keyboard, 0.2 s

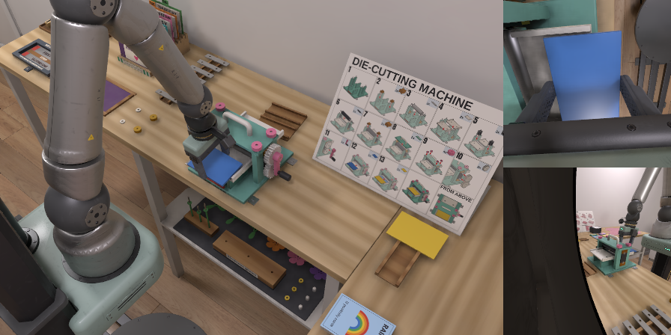R -138 892 828, 8 99 10, -62 12 -77, 79. Camera 981, -4 74 67, 100 5 0

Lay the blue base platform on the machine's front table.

> f2 w1 x6
